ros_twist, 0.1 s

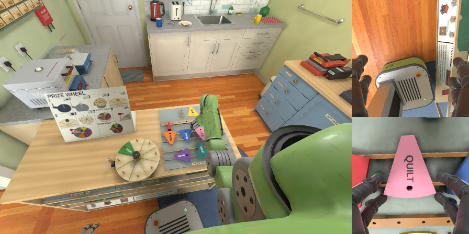R 495 -322 874, 0 0 -100, 19 98 0, 80, tips 19 -48 147, 18 48 147, -18 48 146, -18 -48 146. L 164 427 685, 0 0 -100, 95 -30 0, 126, tips 18 74 147, 18 -74 147, -18 -74 147, -18 74 147. Base. Head -20 52. Camera 103 9 1614, 58 -23 -79, -34 -94 2

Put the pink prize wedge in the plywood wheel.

right_twist: {linear: {x: 0.000, y: 0.000, z: 0.000}, angular: {x: 0.00, y: 0.00, z: 0.00}}
right_gripper: {position: 0.078}
right_thumb: {thumb_x: 0.002, thumb_y: 0.023, thumb_z: 0.000}
right_index: {index_x: 0.000, index_y: -0.023, index_z: 0.000}
right_middle: {middle_x: 0.000, middle_y: -0.033, middle_z: 0.000}
right_ring: {ring_x: 0.000, ring_y: 0.033, ring_z: 0.000}
left_twist: {linear: {x: 0.000, y: 0.000, z: 0.000}, angular: {x: 0.00, y: 0.00, z: 0.00}}
left_gripper: {position: 0.126}
left_thumb: {thumb_x: 0.000, thumb_y: 0.000, thumb_z: 0.000}
left_index: {index_x: 0.000, index_y: 0.000, index_z: 0.000}
left_middle: {middle_x: 0.000, middle_y: 0.000, middle_z: 0.000}
left_ring: {ring_x: 0.000, ring_y: 0.000, ring_z: 0.000}
cmd_vel: {linear: {x: 0.000, y: 0.000}, angular: {z: 0.00}}
head: {pan: 0.00, tilt: 0.00}
